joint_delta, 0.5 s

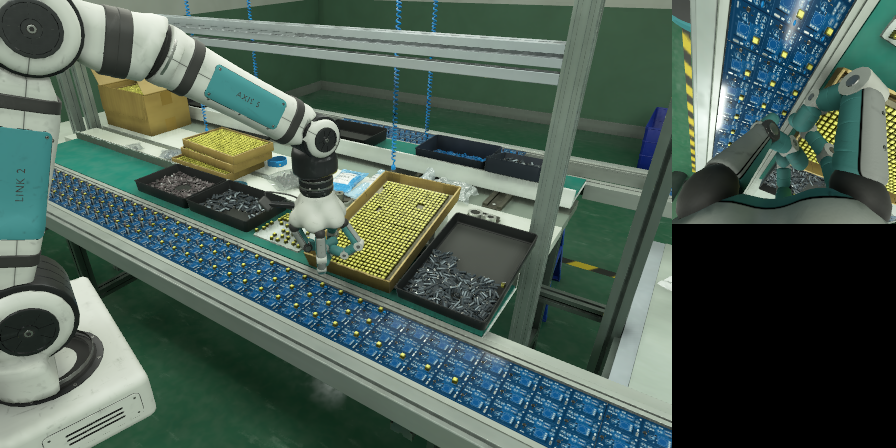R joints 4 11 114 -1 55 11, 519 -38 61, 0 -1 -100, 97 -26 1, 30, tips 0 28 100, 26 -9 109, 8 11 147, -16 21 108, -14 -4 147. Torso joints 471. Base. Camera 77 -656 565, 54 69 -49, 78 -62 -2

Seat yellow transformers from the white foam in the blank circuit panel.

R388528459505515807501t500500500i500500500m500500500r500500500l500500500 B500500500
